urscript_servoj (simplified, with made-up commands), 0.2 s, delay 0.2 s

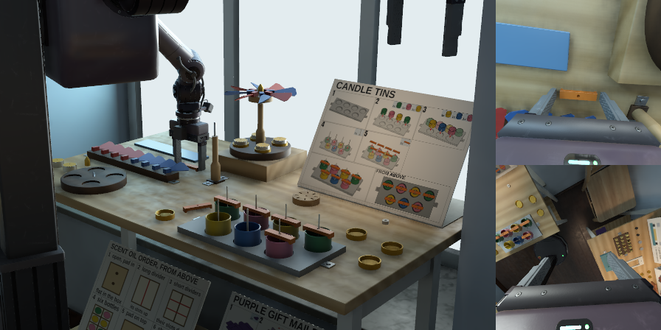R joints 0 137 -4 101 -74 45 106, 392 -472 495, 0 0 -100, 0 -100 0, 110. L joints 69 51 -123 48 -41 19 -58, 464 522 17, 0 0 -100, 36 -93 0, 82. Torso joints 898. Base. Camera -364 -1319 665, 46 83 -31, 88 -48 0
right: servoj([-0.0004, 2.3943, -0.0731, 1.7648, -1.2940, 0.7903, 1.8500])
right: rq_move(0)
left: servoj([1.1986, 0.8847, -2.1534, 0.8453, -0.7150, 0.3319, -1.0182])
left: rq_move(64)
set_torso([0.898])
set_base([0.000, 0.000, 0.0000])

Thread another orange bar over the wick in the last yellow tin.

right: servoj([-0.0017, 2.3943, -0.0725, 1.7641, -1.2938, 0.7906, 1.8501])
left: servoj([1.1973, 0.8810, -2.1542, 0.8397, -0.7164, 0.3357, -1.0188])
left: rq_move(103)
